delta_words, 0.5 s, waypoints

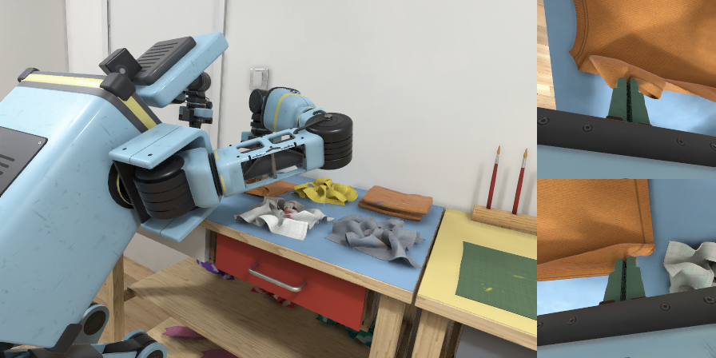R -14 211 929, -2 100 -4, 85 0 -53, 3. L -241 162 1100, -2 100 -3, 85 0 -52, 3. Base. Camera 1058, 2 23 97, 100 -9 0

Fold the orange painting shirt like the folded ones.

R right 12 down 12 away 20 tipnear 6 tipleft 4 open 2 L right 25 down 26 away 41 tipnear 7 tipleft 4 open 2 B500500500
